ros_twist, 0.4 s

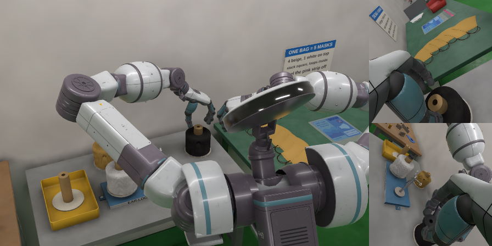R 524 -36 250, 29 12 -95, 34 92 21, 22, tips 21 35 153, 34 76 155, 9 79 155. L 727 32 151, 0 0 -100, -24 97 0, 61, tips 21 -17 153, 33 -98 154, 9 -99 154. Camera -695 423 1119, 81 -19 -55, -22 -97 0

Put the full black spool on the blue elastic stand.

right_twist: {linear: {x: 0.000, y: 0.000, z: 0.000}, angular: {x: 0.00, y: 0.00, z: 0.00}}
right_gripper: {position: 0.007}
right_thumb: {thumb_x: 0.000, thumb_y: 0.000, thumb_z: 0.000}
right_index: {index_x: 0.000, index_y: 0.000, index_z: 0.000}
right_middle: {middle_x: 0.000, middle_y: 0.000, middle_z: 0.000}
left_twist: {linear: {x: -0.001, y: 0.000, z: -0.065}, angular: {x: 0.00, y: 0.00, z: 0.00}}
left_gripper: {position: 0.060}
left_thumb: {thumb_x: 0.000, thumb_y: 0.000, thumb_z: 0.000}
left_index: {index_x: 0.000, index_y: 0.000, index_z: 0.000}
left_middle: {middle_x: 0.000, middle_y: 0.000, middle_z: 0.000}
